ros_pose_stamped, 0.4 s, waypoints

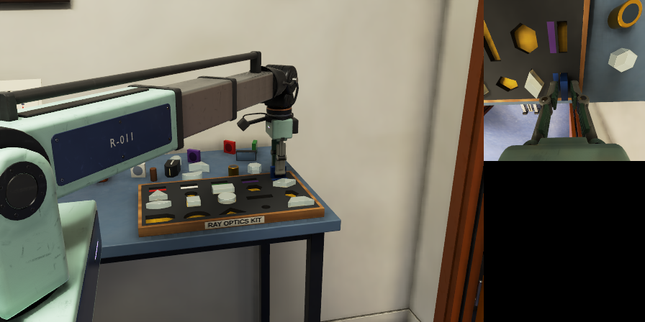R 565 602 50, 0 0 -100, 1 100 0, 22. Base. Camera 235 -493 462, 20 92 -33, 98 -21 -2
pose: {position: {x: 0.5650, y: 0.6016, z: 0.0499}, orientation: {x: -0.003, y: -1.000, z: -0.001, w: 0.002}}
gripper: {position: 0.0220}
base: {forward: 0.0000, left: 0.0000, turn_left: 0.000}

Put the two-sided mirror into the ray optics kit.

pose: {position: {x: 0.5633, y: 0.6131, z: 0.0995}, orientation: {x: -0.005, y: -1.000, z: -0.001, w: 0.002}}
base: {forward: -0.0002, left: 0.0000, turn_left: 0.000}
